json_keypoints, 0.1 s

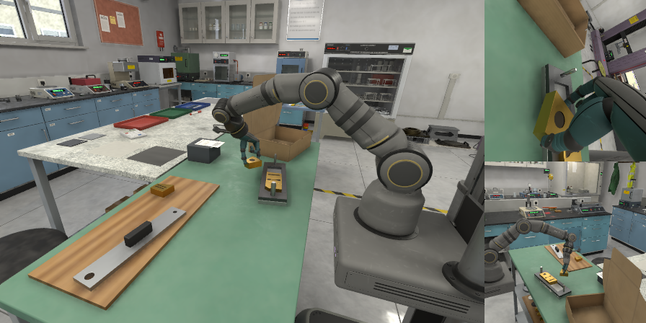R 477 -179 885, -17 11 -98, -54 -84 0, 33, tips 14 8 105, 13 69 105, 5 38 53. Base. Camera 253 618 1224, 29 -88 -39, -95 -32 2
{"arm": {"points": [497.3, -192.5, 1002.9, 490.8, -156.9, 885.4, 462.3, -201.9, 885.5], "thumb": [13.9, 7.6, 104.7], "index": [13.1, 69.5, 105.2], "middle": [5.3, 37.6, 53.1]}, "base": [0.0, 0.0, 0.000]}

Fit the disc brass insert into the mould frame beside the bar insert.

{"arm": {"points": [479.7, -204.7, 1004.4, 475.2, -173.7, 887.0, 448.4, -200.5, 887.1], "thumb": [14.9, 29.8, 101.6], "index": [14.8, 47.4, 101.1], "middle": [5.3, 37.7, 53.0]}, "base": [0.0, 0.1, 0.000]}
